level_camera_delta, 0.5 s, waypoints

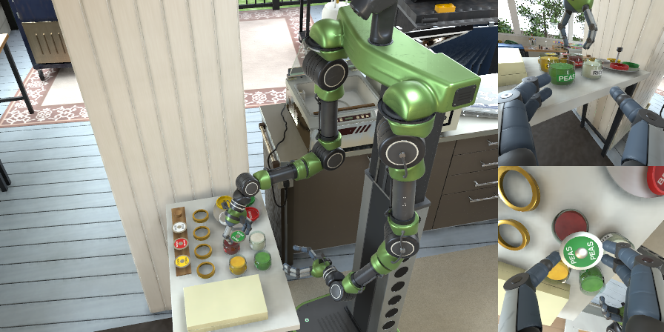R -113 1379 1266, 1 100 2, 73 -2 68, 61, tips 0 -39 146, 12 39 147, -12 38 147. L 93 1437 1194, -91 0 42, 42 0 91, 87, tips 0 53 145, 12 -52 146, -12 -52 146. Base. Camera 2336, -3 63 78, 100 5 0

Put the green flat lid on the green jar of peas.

R595487425500473500498t500501500i500499500m500499500 L500500500500500500501t500500500i500500500m500500500
